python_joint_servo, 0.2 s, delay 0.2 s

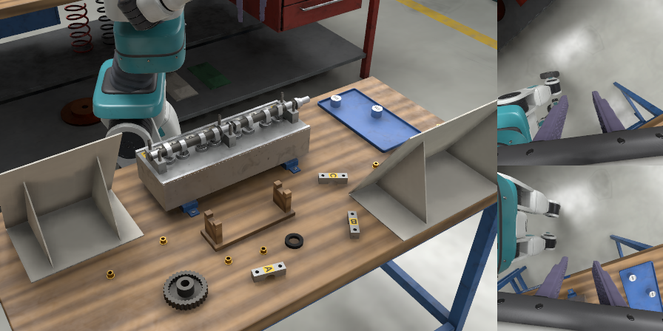R joints 121 20 -96 112 -62 84 -2, 332 -31 247, 0 0 -100, 100 2 0, 50. L joints 103 63 -80 131 109 -102 -19, 320 240 226, 0 0 -100, 100 2 0, 50. Torso joints 374. Base. Camera 219 -1648 995, 5 78 -62, 100 -6 0
right.servo_j([2.103, 0.353, -1.677, 1.959, -1.075, 1.467, -0.035])
right.gripper.move(0.050)
left.servo_j([1.789, 1.102, -1.393, 2.287, 1.895, -1.781, -0.326])
left.gripper.move(0.050)
torso.move(0.374)
base.move(0.000, 0.000, 0.000)

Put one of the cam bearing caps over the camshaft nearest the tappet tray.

right.servo_j([2.098, 0.358, -1.681, 1.952, -1.079, 1.468, -0.047])
left.servo_j([1.786, 1.091, -1.398, 2.273, 1.890, -1.782, -0.329])
base.move(0.018, 0.000, -0.008)
